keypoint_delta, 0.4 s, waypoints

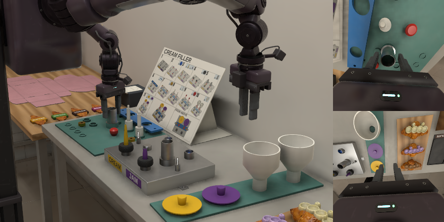R 208 467 1321, 0 100 0, 51 0 -86, 28. L -215 697 1979, 0 100 0, -67 0 -74, 56. Base. Camera 1613, 0 33 94, 100 1 0

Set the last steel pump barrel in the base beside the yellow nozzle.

R500500500 L501500501530500533468500465 B500500500
